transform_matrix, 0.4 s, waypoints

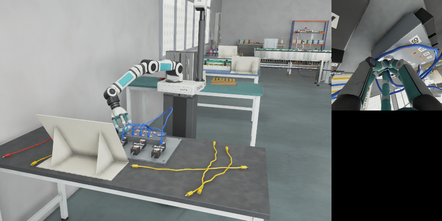R 841 11 889, 21 54 -82, 4 83 56, 10, tips 0 -9 143, 9 -2 145, 8 10 144, -12 12 144, -11 -6 146. Base. Camera 2193 907 1499, -87 -40 -29, -42 91 1
matrix: -0.978 0.037 0.207 0.841 0.146 0.828 0.541 0.011 -0.151 0.559 -0.815 0.889; gripper: 0.010; thumb: 0.000 -0.009 0.143; index: 0.009 -0.002 0.145; middle: 0.008 0.010 0.144; ring: -0.012 0.012 0.144; little: -0.011 -0.006 0.146
base: 0.000 0.000 0.000

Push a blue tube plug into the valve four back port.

matrix: -0.977 0.038 0.208 0.842 0.147 0.827 0.542 0.011 -0.151 0.560 -0.814 0.888; gripper: 0.044; thumb: 0.000 -0.031 0.147; index: 0.031 -0.010 0.146; middle: 0.019 0.026 0.147; ring: -0.019 0.026 0.147; little: -0.031 -0.010 0.146
